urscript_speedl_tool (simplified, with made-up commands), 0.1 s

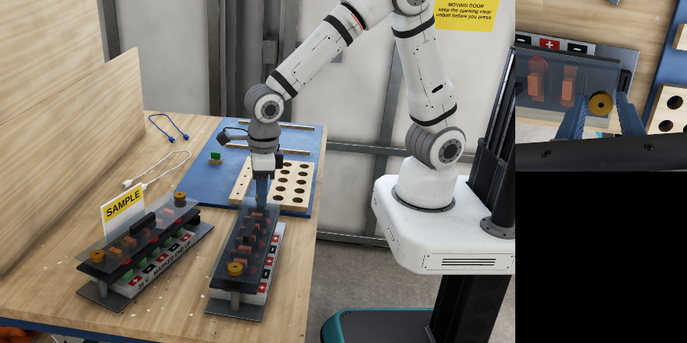R 22 555 927, 0 100 0, -5 0 100, 35. Camera 667, 1 47 88, 100 -2 0

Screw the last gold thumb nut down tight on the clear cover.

speedl(in_tool([0.005, -0.001, 0.006, 0.00, 0.00, -0.03]), a=5)
rq_move(255)
